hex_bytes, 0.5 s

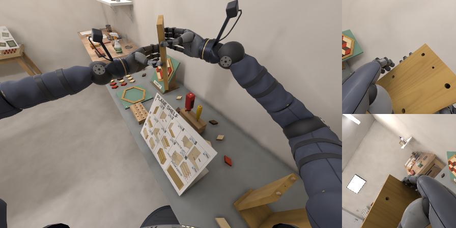R -26 124 463, -100 -3 -3, -3 0 100, 96, tips 14 -17 120, 21 113 120, 3 113 122, -12 114 117, -28 104 103. L -30 182 463, 100 0 -1, -1 0 -100, 96, tips 13 18 117, 21 -123 113, 4 -121 115, -13 -123 111, -28 -117 93. Base. Head 0 47. Camera 671, 0 73 68, 100 0 0

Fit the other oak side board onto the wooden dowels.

80080080080080080000080E8008048008008008008008007F27F58078008008005BC80284D7FC83883900080E7BE81C800800800800800800800800800800800800800800800800800
